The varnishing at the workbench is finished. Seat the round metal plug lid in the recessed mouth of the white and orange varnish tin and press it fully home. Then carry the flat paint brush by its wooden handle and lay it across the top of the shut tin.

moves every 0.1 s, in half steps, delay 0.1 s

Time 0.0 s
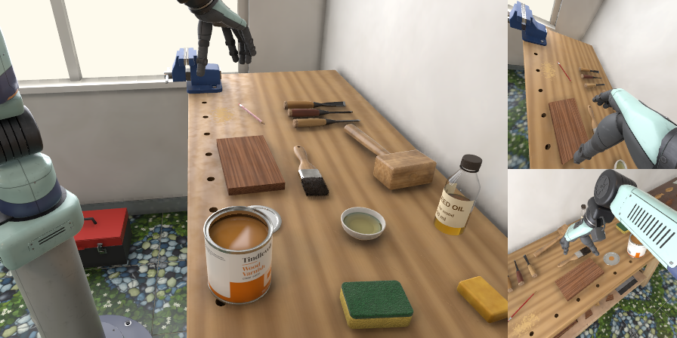C532 R481557451500600500560500580096t515488623i521606624m504606625r487607622l472604602e372507432

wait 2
Ri501500500r500489501l500498501
Ri502500500m501500500r500458494l502476507
Ri502500500m502500500r502437467l506446496
Rm502500500r503450448l507440468
Rl505463455
Rl501489465
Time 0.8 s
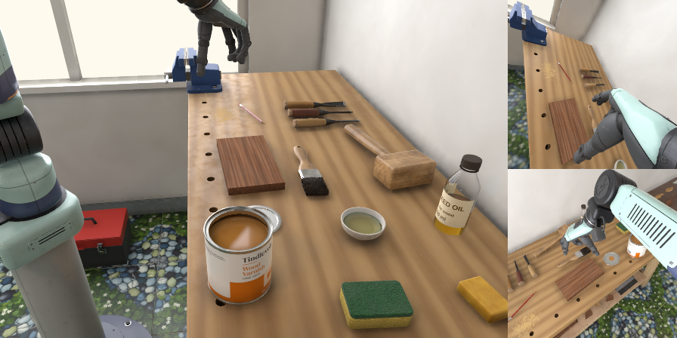C532 R481557451500600500560500580096t515488623i523606624m506606625r490539575l479538576e372507432

Rl500500486
Rr500501495l500501494
R503502499
R510508489502506501500r500500498
R526522473504514501500r500500499
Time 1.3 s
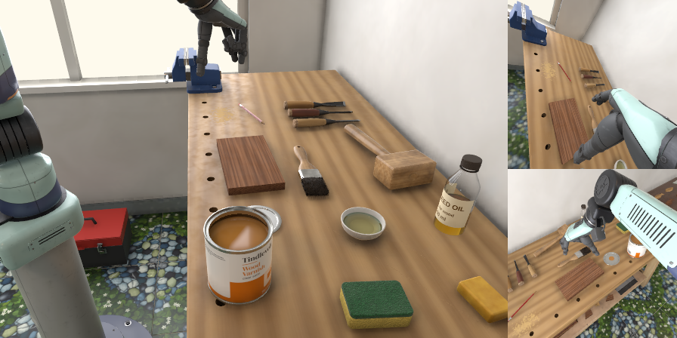C532 R481557451500600500560500580096t515488623i523606624m506606625r490540567l478539560e372508432

R546542450505526504500e532510485
R565564429506536506500e550514483
R580590408508546509500e565520481
R589612394505554510500e578526481
R591632382503560511500e587530484
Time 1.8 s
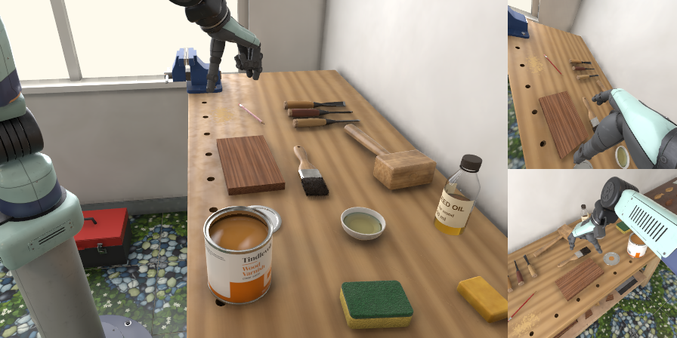C532 R491567440497600504574499567096t515488623i523606624m506606625r490540566l479539560e381510428

R588646377496562511500e593534492
R580652377492560512500e596538502
R570648382488558511500e594540509
R556636392484552510500e586538515
R545616407483544507500e574534520
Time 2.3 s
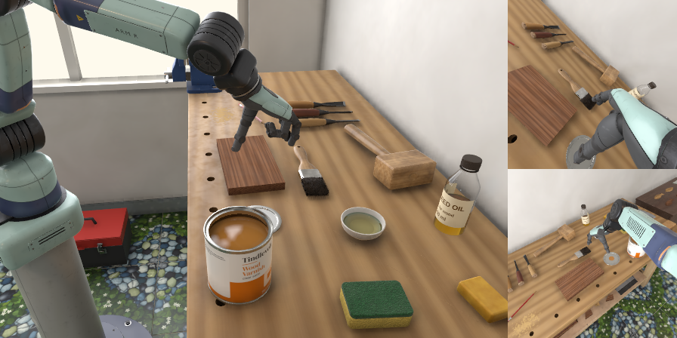C532 R506594418490599505594507534096t515488623i523606624m506606625r490540566l479539560e399517428

R532592426484534505500e559528519
R521564448487522502500e541520517
R510536468
R505516485496506499500
hold
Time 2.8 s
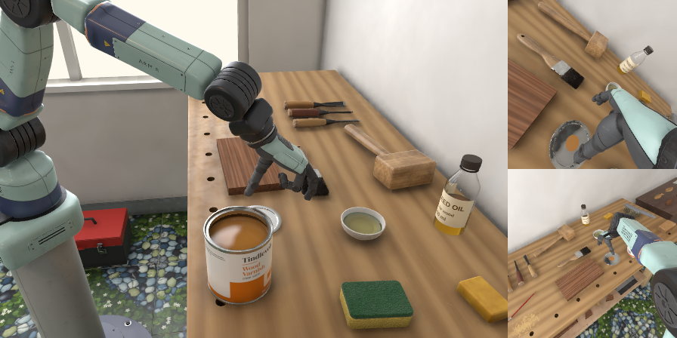C532 R511609405488599498598512515096t515488623i523606624m506606625r490540566l479539560e407521430

hold
R500502500
hold
Rt500502501i500497501m500498500
R500504500t500512501i500485501m500488500
R498510499t500511501
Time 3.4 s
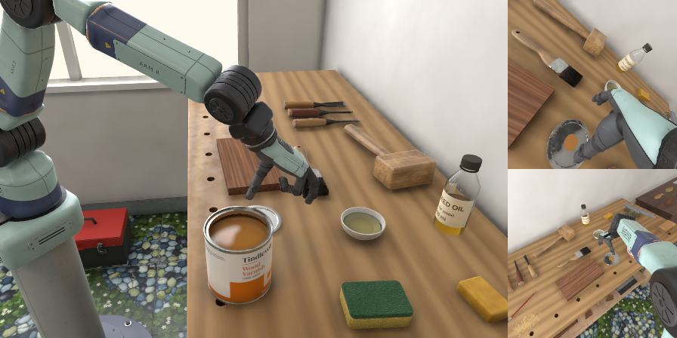C532 R511609405488599498598512514087t515495624i523595626m506599625r490540566l479539560e407521430

R498516499t500513501i501489500m500488500
R498520499t500512500i501490500m500488500
R498522499t500512500i500489500m500488500
R498522499t500511500i500490500m500488500
R498522499t500506500i500498500m500497500l500500499
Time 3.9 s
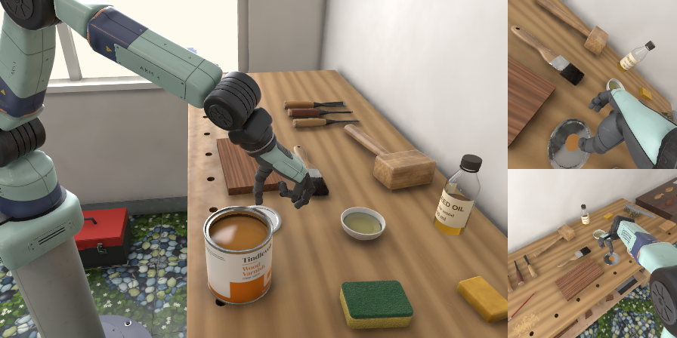C532 R511613405488599498598512514055t515511625i524580626m506582625r490540566l479539560e408522430

R498522499t500499500i500499500m500499500l501500500
R498522499t500502500i500499500m500497500
R498522499t500511499i499492499m500492499r500500498l500500499
R496522499t500501500i500498500m500499500r500500499l500500499
R496522499t500499500m500501500r500500501l500500501
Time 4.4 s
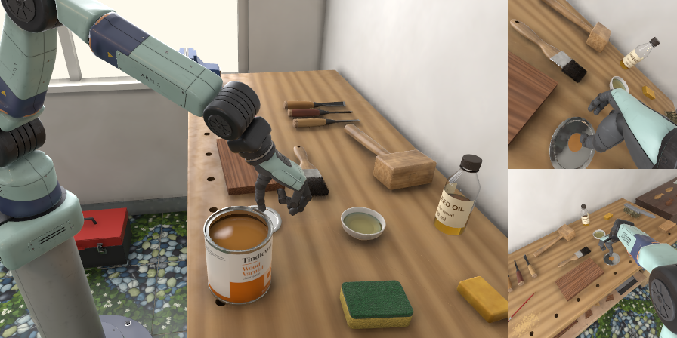C532 R511617405488599498598512514044t515518624i523576625m506577625r490540565l479539559e409523429

Rt500497500m500502500r500500501l500500501
R501510498
Ri500501500
hold
hold
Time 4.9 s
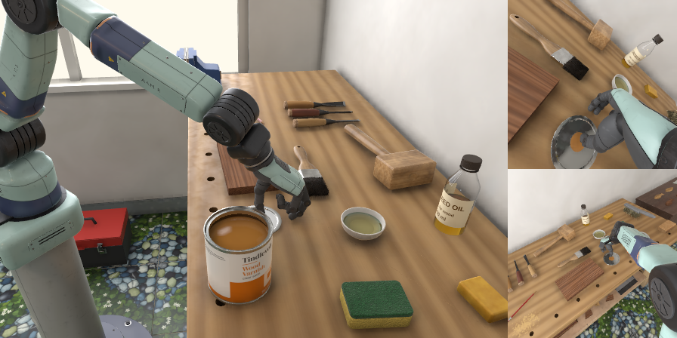C532 R511619405488599498598512514047t515516624i524578626m506578625r490540566l479539560e409523428

hold
R500504500
R500508500
R500514500
R500516500
R498516499
R500500500
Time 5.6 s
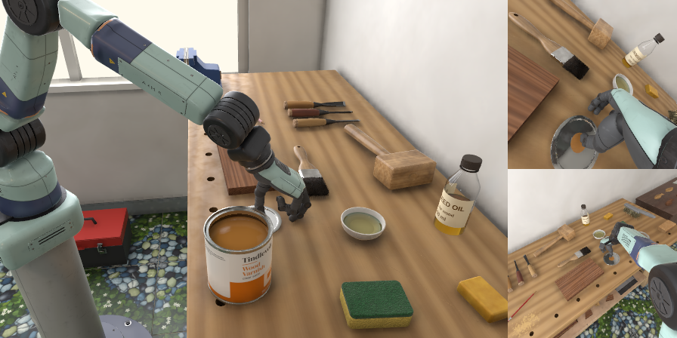C532 R511620405489599499598511514046t515516624i524577625m506578625r490540566l479539560e409524428

hold
R498498499
hold
Ri500501500
hold
R498500499
R494500500
R485500499
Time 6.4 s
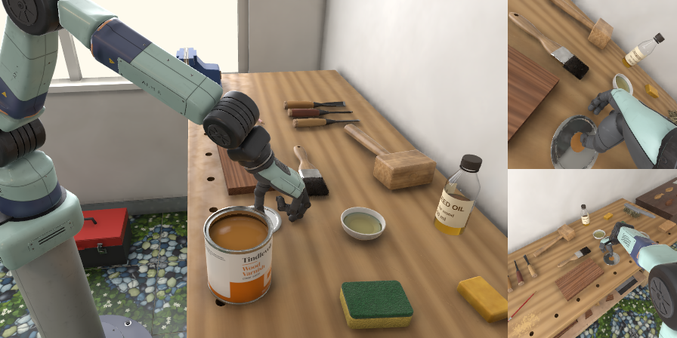C532 R510620405488599498598512514047t515516624i524578626m506578625r490540566l479539560e409524428

R472502497
R458502495
R444502492499500502500i500499500
R434502491
R428502489
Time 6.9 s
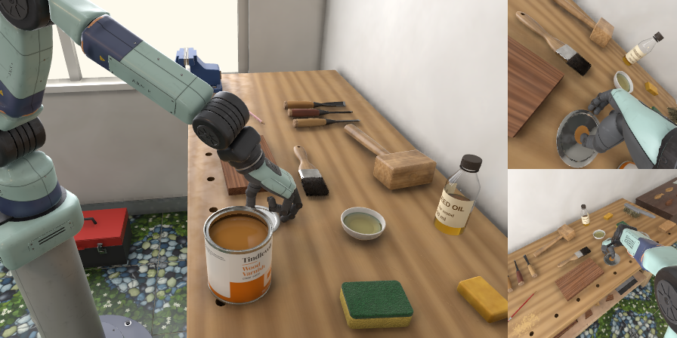C532 R503620404488599498598512514047t515516624i524579625m506578625r490540566l479539560e404520428

R425502490
R425502490
R425502490i500498500
R423502490
R425502490
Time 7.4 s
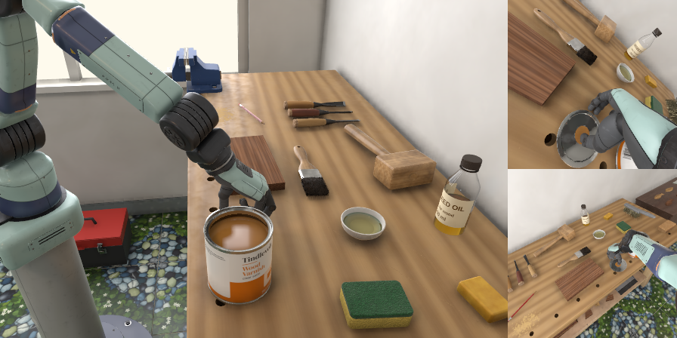C532 R490620402488599498598512514047t515516624i524578626m506578625r490540566l479539560e394515428

R430502490
R437502492
R452502493
R466502495
hold
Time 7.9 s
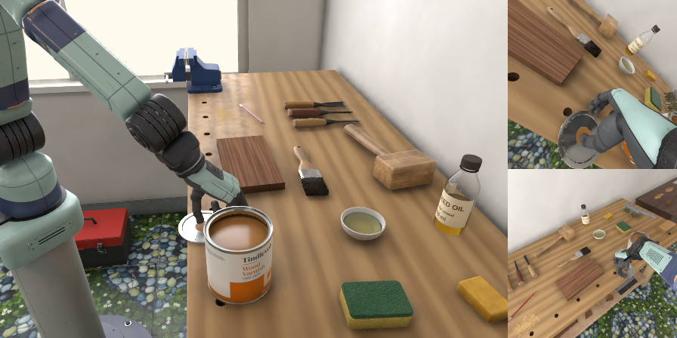C532 R478620400488599498598512514046t515516624i524577626m506578625r490540566l479539560e387512429

hold
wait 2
Ri499500499
hold
R500494500
R502482501
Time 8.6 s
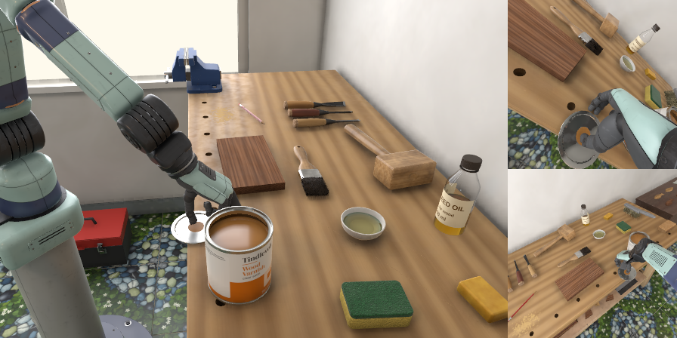C532 R477620400488599498598512514046t515516624i523577625m506578625r490540566l479539560e386512430

R500466500501498496500i501500501
R499450497504494487500
R489448494509488478500
R478456489514484469500
R469472486518482464500
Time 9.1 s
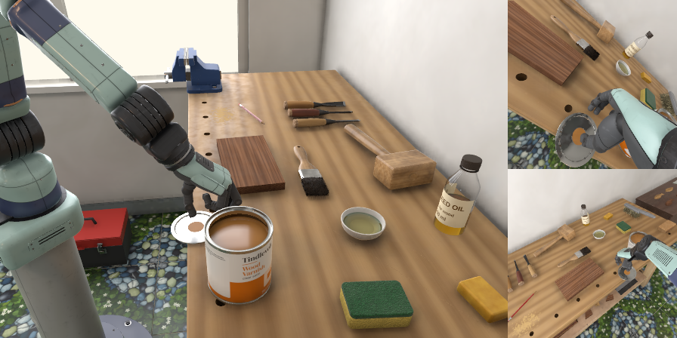C532 R476613400494600501598506518046t515516624i524577626m506578625r490540566l479539560e381510430

R464486482521480461500
R463496479522480459500
R463502479521480456500
R463504479521480456500
R464504480521480456500
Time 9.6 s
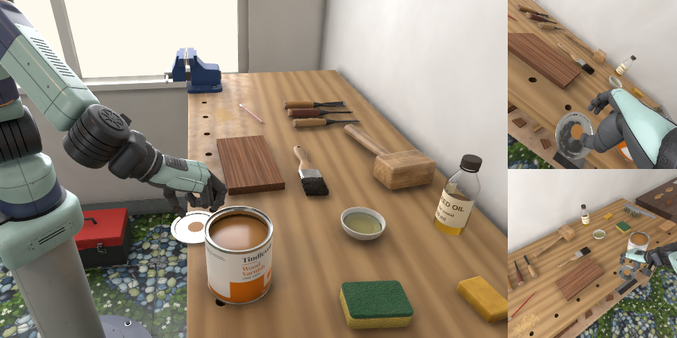C532 R470611397518597514593478529046t515516624i524577626m506578625r490540566l479539560e374510422

R464504480520478458500
R464504480520478458500
R464506482520478458500
R464506482520480458500
R464506482521480456500e487546410
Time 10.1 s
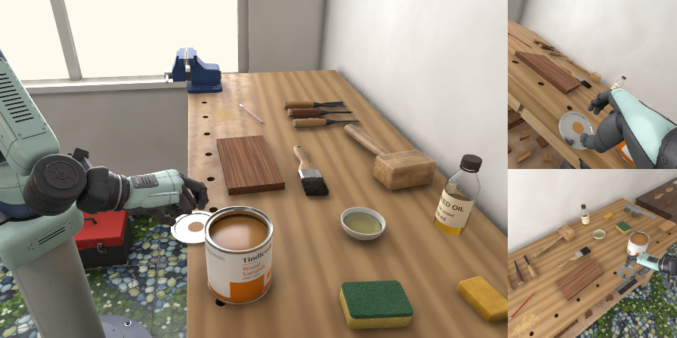C532 R465611394540586530579450537046t515516624i524577626m506578625r490540566l479539560e373515409

R464506480521480456500
R463508479521480456500
R463508479520478458500
R461512479520478458500
R461518479520478458500
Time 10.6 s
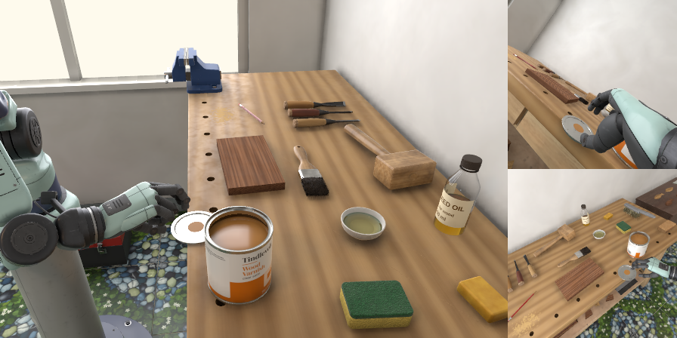C532 R458612391557567547556426538046t515516624i524577626m506578625r490540566l479539560e370526392

R464534480517482466500
R475556488514486475500
R498562499509492486500
R529556516
R546538526
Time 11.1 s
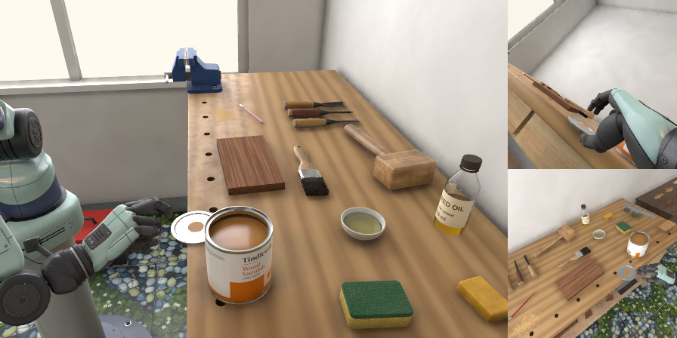C532 R454619389563551559537414534046t515516624i524577626m506578625r490540566l479539560e371539378

R548520526
R536510520
hold
hold
R504500501
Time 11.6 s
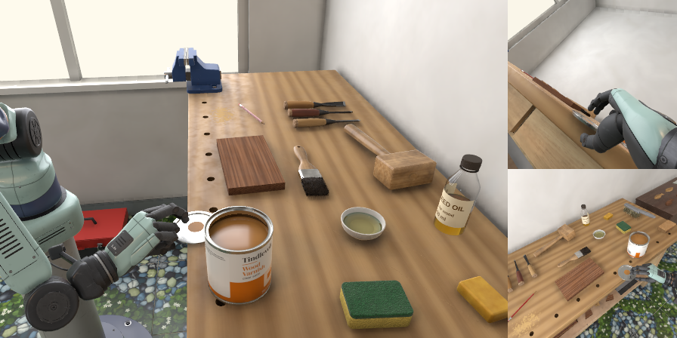C532 R461623393563550559537414534046t515516624i524577626m506578625r490540566l479539560e376542377

R502500501
hold
Rt500501500i500498500m500499500
Rt500505500i500495500m500496500
Ri500495500m500496500
Rt500505500i500494500m500496500
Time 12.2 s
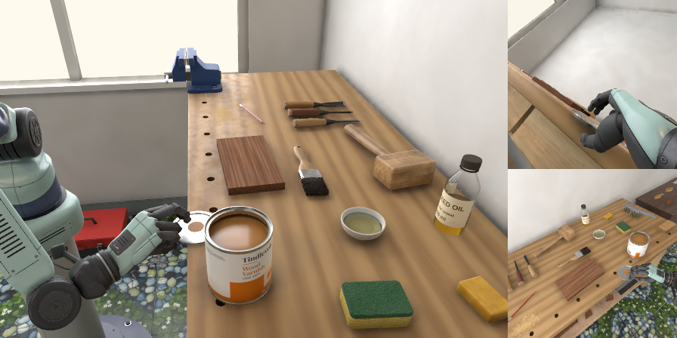C532 R461623393563550559537414534041t515519624i524574626m506576625r490540566l479539560e376542377

Rt500504500i500494500m500496500
Rt500504500i500494500m500496500
Rt500504500i500494500m500496500
Rt500504500i500494500m500496500
Rt500504500i500494500m500496500
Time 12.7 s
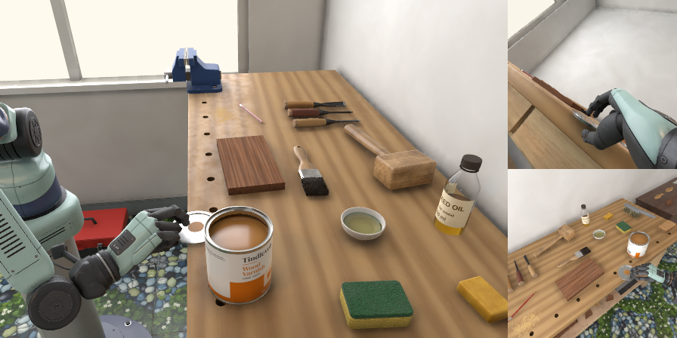C532 R461623393563550559537414534027t515525624i524565626m506569625r490540566l479539560e376542377

Rt499504500i500494500m500496500
Rt499504500i500494500m500496500
Rt500505500i500494500m500496501
Rt500505500i500494500m500496501
Rt500505500i500494500m500495500
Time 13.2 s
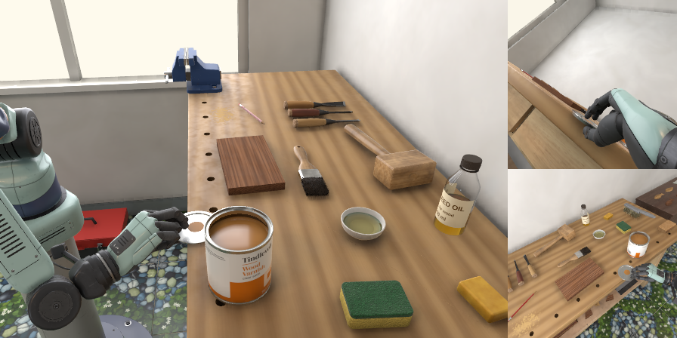C532 R461623393563550559537414534011t515532624i524555626m506562626r490540566l479539560e376542377

Rt500505500m500494499
Rt500500499i499498499m500494500
Rm500495500
Ri499499499m500495500
Rt500503499i500497499m500499499
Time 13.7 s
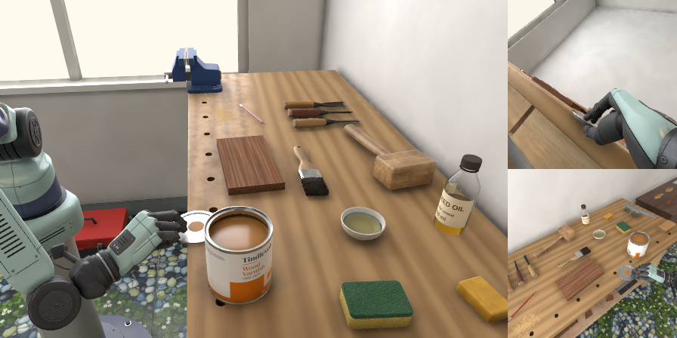C532 R461622393563550559537414534007t515531624i523551626m506554625r490540566l479539560e376542377

Rt502518495i498491497m500494497r500501498l500500498
Rt504531488i496485493m499489493r500500497l501500497
Rt505536483i494481491m499486492r500500497
Ri494479490r500500497l501501497
Rt504533484m500486491r500500497
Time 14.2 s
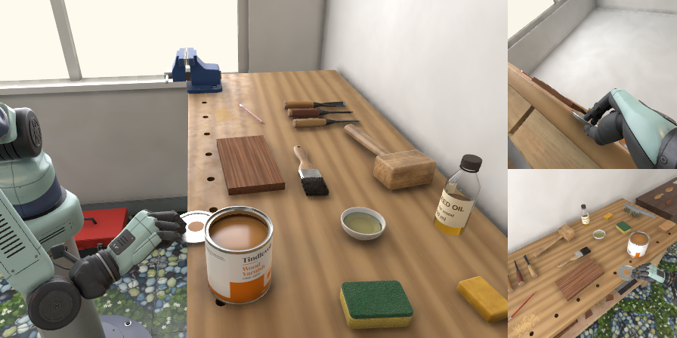C532 R461622393563549560536413534001t515536623i524551626m505553624r490540563l479539556e376542377

Ri493479490r500500497l500500498
Rr500500497l500500498
hold
Rm501486492r500501497l500501498
hold
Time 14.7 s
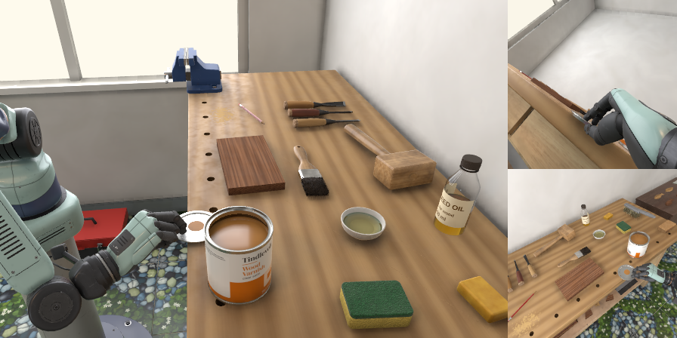C532 R461622393564549560536413533001t516536624i525551626m505552623r491541558l479540553e375542376

hold
R501500503m499487493r499501499l500501499
R504492501
R506474502497502501500
R510454501499504497500i492479490r500501499
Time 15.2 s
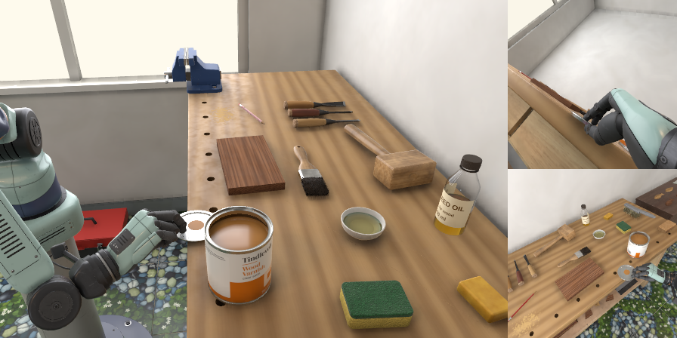C532 R462620393564549560536413533000t515536623i525550626m504552623r490542557l478542552e375541377

R511432504502510492500
R513414504509520484500
R511404504514526475500m501487492r500501499l500500499
R509404505518530470500e456472517
R505406504519532468500t506529486m500485491
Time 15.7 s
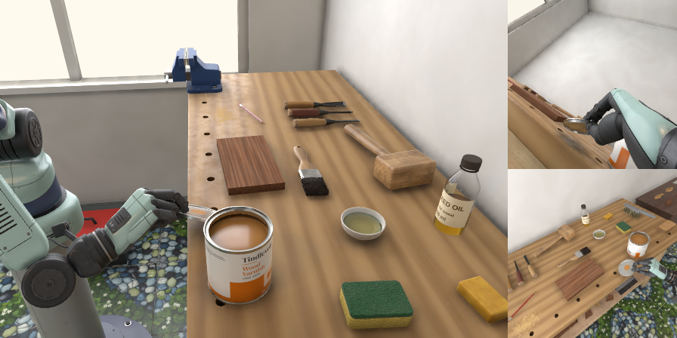C532 R464605394575539554530408524000t513538622i525548625m507553624r490543556l478542551e370534382

R502410501519534466500
R504416489519534466500
R509424471519534466500
R517442447519532468500
R525462422517528472500
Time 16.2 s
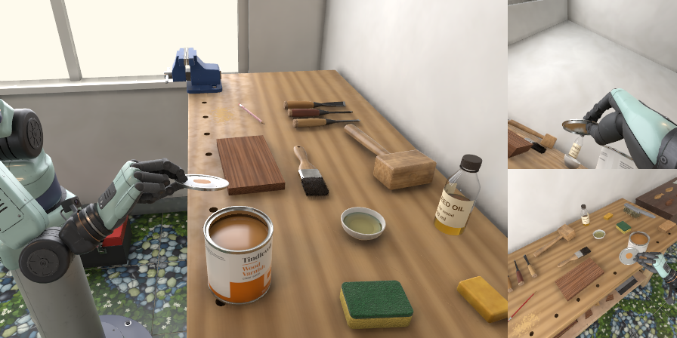C532 R467588389592513538511401506000t513538622i525548625m507553624r490543555l478542551e364532383

R532482401514522477500t507529486
R538496390e509556452
R537504392
R534508402
R526508420
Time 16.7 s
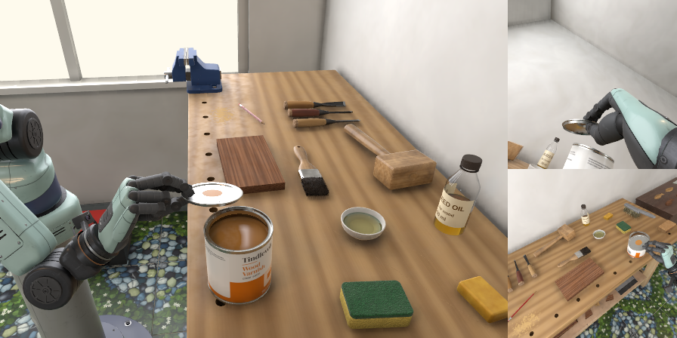C532 R473587371595504532504400501000t514538623i525548625m507552624r490543555l478542551e366542375

R519506441
R512504464t508529486i493481490
R508502482
hold
hold
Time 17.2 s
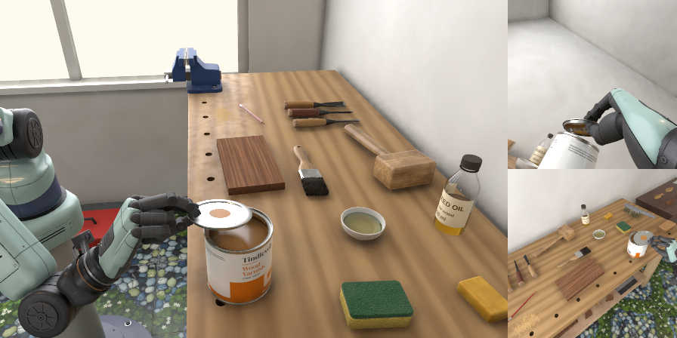C532 R475588364595504531504400501000t514538623i523549625m507552624r490543555l478542551e368545373

hold
hold
R499504497
R499508497
R499514496
R500520494
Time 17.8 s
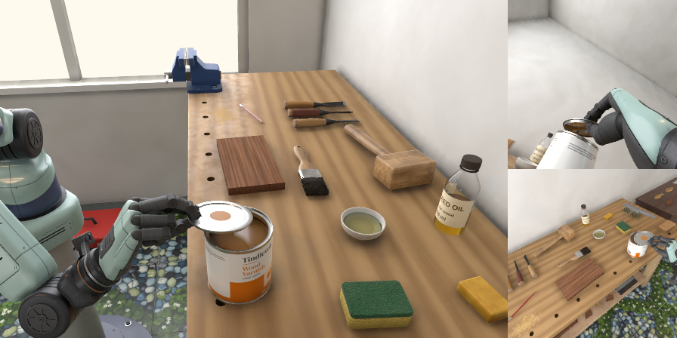C532 R475589363595504531504400501000t514538623i523549625m507552624r490543555l478542551e368546372

R500524494
R500526494
R501524496t509528487m498484490
R501520498
hold
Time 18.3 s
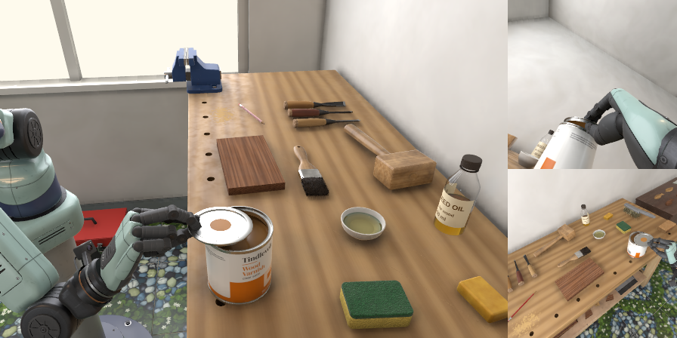C532 R476593362595504531504400501000t515538623i523550626m506550623r490543555l478542551e369549370

Rt507529486i494479489m499487491
hold
hold
Rt505522491i495483492m500490494
Rt502508498i498494498m500497498
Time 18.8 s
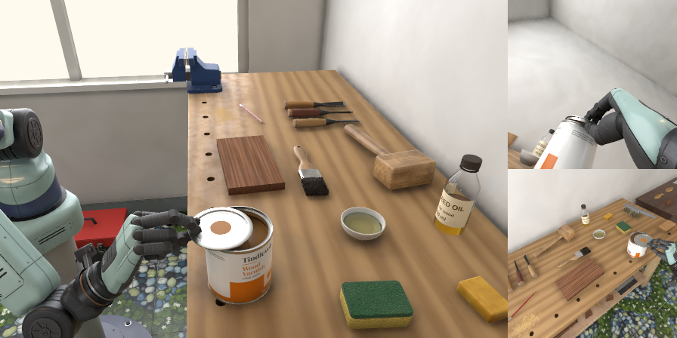C532 R476594362595504531504400501000t516537623i524550626m505550623r490543555l478542551e369549370

Rt500499500i500501500m500501500
Rt500497500i501506501m500503500
Rt500496500i501506501m500505500
Rt500491500i500515499m500511501r500498504l500499504
Ri500516499m500510502r500499503l500499503
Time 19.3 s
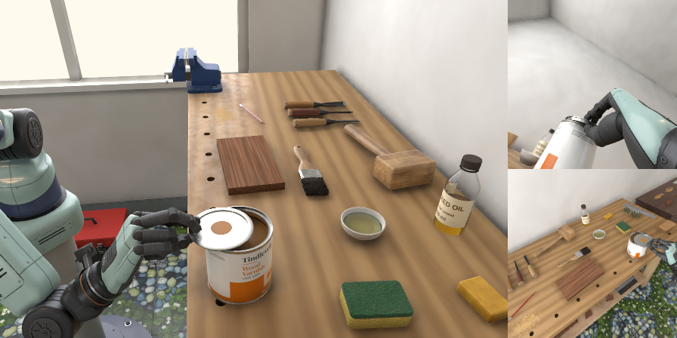C532 R476594362595504531504400501015t515529623i524558627m506559624r490542558l478541553e369549370

Rt500497501i500511500m500507502r500498507l501498505
Rt500501501i500504500m501503501r500499504l500500503
Ri500499500l500500503
Rm500501500r500500502l500500502
Rm500501500r500500502
Rr500500502l501500502
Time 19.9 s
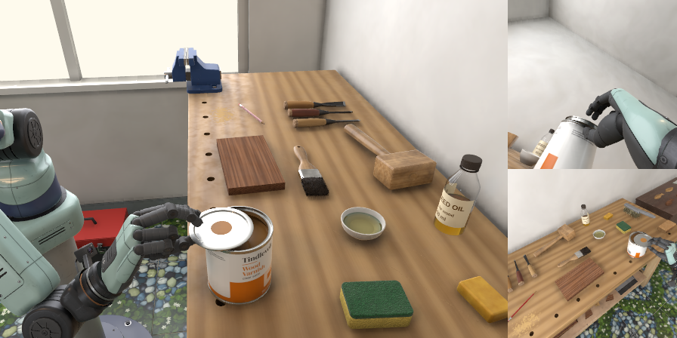C532 R476594362595504531504400501021t515529624i524565626m506565625r490540564l478540558e369549370

Rr500500502
Rr500500502l501500501
Rl500499501
hold
R498500499
R490500499
R480500498499500502500
R470500496497500510500
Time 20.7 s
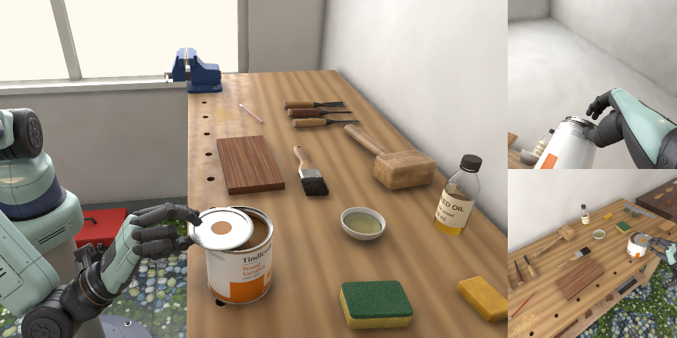C532 R474594362595504531504400501021t515529624i524565626m506565625r490540566l478539560e369549370

R468500496493500521500
R472498497490500532500
R477498499487500540500
R484498499485500546500
R485498499485500548500
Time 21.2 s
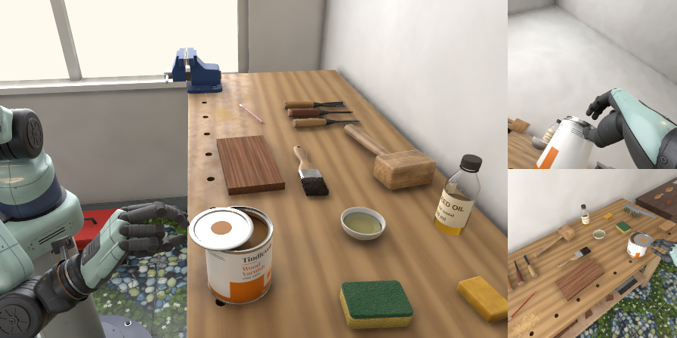C532 R469594362592523530522403507021t515529624i524565626m506565625r490540566l478539560e365539377

R489498501484500549500
R489500501484500549500
R491500501484500549500
R491500501484500549500
R492500499484500549500
